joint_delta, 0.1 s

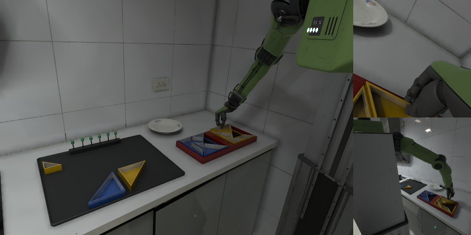R joints -51 49 50 0 113, -19 -658 47, -1 11 -99, 28 -95 -11, 0, tips 14 39 124, 23 51 125, 5 53 125, -10 43 56. Torso joints 909. Base. Camera 576 416 550, -27 -89 -36, -96 26 6

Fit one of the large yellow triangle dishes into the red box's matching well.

R499501501500501500t501505498i500498499m500498499r500500500 B500500500
